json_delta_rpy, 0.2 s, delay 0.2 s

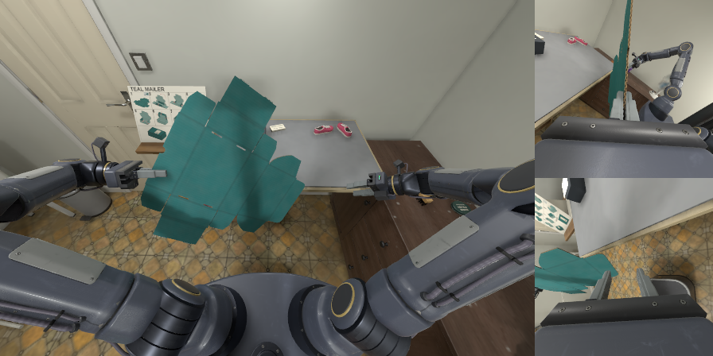R 445 -327 1038, 35 66 -67, -7 -69 -72, 45. L 405 316 1182, 15 -98 -16, -85 -21 48, 3. Base. Head 0 50. Camera 49 1 1587, 64 0 -77, 0 -100 0

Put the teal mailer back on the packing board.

{"right": {"position": {"x": 22.8, "y": 10.9, "z": 18.2}, "rotation": {"roll": 10.3, "pitch": -3.8, "yaw": -3.3}, "grip": 0.51}, "left": {"position": {"x": 34.0, "y": -16.3, "z": -24.9}, "rotation": {"roll": -11.5, "pitch": 9.5, "yaw": 3.3}, "grip": 0.00}}
